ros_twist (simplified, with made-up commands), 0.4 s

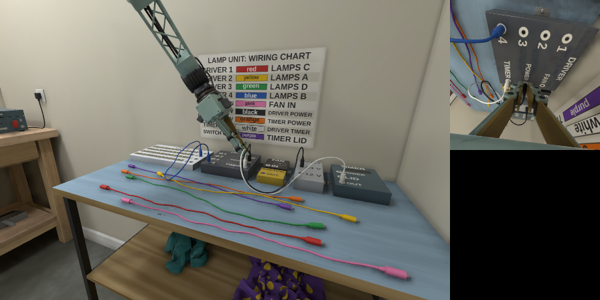R 918 -425 921, -1 -61 -79, 100 -1 0, 12. Camera 185 -648 1155, 89 36 -29, 38 -92 0

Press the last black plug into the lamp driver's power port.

twist: {linear: {x: 0.000, y: 0.001, z: -0.026}, angular: {x: 0.00, y: 0.00, z: 0.00}}
gripper: {position: 0.000}
